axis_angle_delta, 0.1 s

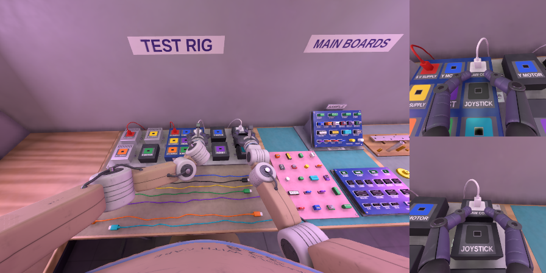R 602 -199 875, 93 0 -36, 1 -100 2, 24, tips 0 -20 146, 0 20 147. L 582 38 876, 87 6 -50, 5 -100 -3, 24, tips 0 20 146, 0 -20 146. Base. Head 0 48. Camera 98 -1 1400, 67 0 -75, 0 -100 0

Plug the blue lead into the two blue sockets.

right position: 0.0 0.0 0.2; gripper: 2.3; thumb: 0.0 0.0 0.0; index: 0.0 0.0 0.0
left position: 0.0 0.0 0.2; gripper: 2.4; index: 0.0 -0.1 0.0
base: 0.0 0.0 0.0
